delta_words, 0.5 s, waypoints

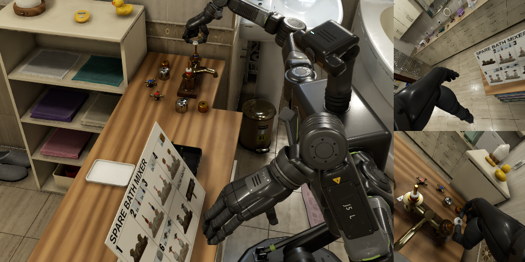R 13 890 1648, 0 100 0, -100 0 2, 8, tips 18 31 107, 19 62 108, 7 45 63, -10 43 56, -22 42 51. L 92 623 500, 0 100 0, 99 0 16, 96, tips 15 12 123, 21 -106 124, 4 -106 125, -13 -107 122, -28 -104 102. Base. Camera 1838, 1 64 77, 100 -2 0

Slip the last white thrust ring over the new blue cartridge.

R down 1 near 1 tipaway 0 close 8t501511495i501488493m500500500r500500500l500500500 L right 0 B500500500
